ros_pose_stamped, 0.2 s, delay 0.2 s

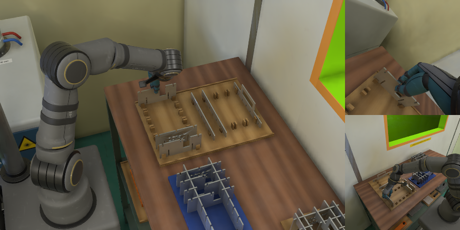R 391 275 72, 1 1 -100, 0 100 1, 0, tips 13 34 105, 19 44 106, 3 45 105. Base. Camera 116 -702 1015, 22 65 -72, 95 -32 0
pose: {position: {x: 0.3915, y: 0.2754, z: 0.0717}, orientation: {x: -0.001, y: 1.000, z: 0.003, w: 0.003}}
gripper: {position: 0.0000}
thumb: {thumb_x: 0.0130, thumb_y: 0.0335, thumb_z: 0.1046}
index: {index_x: 0.0190, index_y: 0.0442, index_z: 0.1061}
middle: {middle_x: 0.0031, middle_y: 0.0454, middle_z: 0.1048}
base: {forward: 0.0000, left: 0.0000, turn_left: 0.000}

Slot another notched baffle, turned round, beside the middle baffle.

pose: {position: {x: 0.3909, y: 0.2751, z: 0.1287}, orientation: {x: -0.001, y: 1.000, z: 0.003, w: 0.003}}
gripper: {position: 0.0004}
thumb: {thumb_x: 0.0136, thumb_y: 0.0442, thumb_z: 0.1011}
index: {index_x: 0.0174, index_y: 0.0355, index_z: 0.1028}
middle: {middle_x: 0.0033, middle_y: 0.0427, middle_z: 0.1037}
base: {forward: 0.0001, left: 0.0000, turn_left: 0.000}
